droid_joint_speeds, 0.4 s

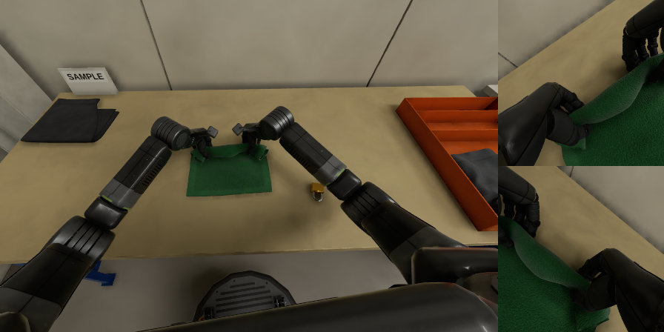R joints 42 18 -41 84 30 -69 31, 568 -77 22, -6 17 -98, 98 18 -3, 14, tips 16 31 125, 21 61 126, 4 60 125, -12 55 121, -28 56 109. L joints 43 18 -43 84 30 -69 34, 567 68 22, -6 -17 -98, -98 17 3, 13, tips 15 -32 125, 21 -61 126, 4 -59 125, -13 -55 122, -28 -56 109. Torso joints 304. Base. Head -8 52. Camera 82 -11 586, 58 -9 -81, -14 -99 0

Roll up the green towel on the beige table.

[-0.03, 0.02, 0.02, 0.03, 0.00, 0.02, 0.01, 1.00, 0.000, 0.000, 0.000, 0.000, 0.000, 0.000, 0.000, 0.000, 0.000, 0.000, 0.000, 0.000, 0.000, 0.000, 0.000, 0.00, 0.02, 0.01, 0.00, 0.01, 0.00, -0.01, 0.89, 0.000, 0.000, 0.000, 0.000, 0.000, 0.000, 0.000, 0.000, 0.000, 0.000, 0.000, 0.000, 0.000, 0.000, 0.000, 0.000, 0.000, 0.000, 0.000, 0.00, 0.00]
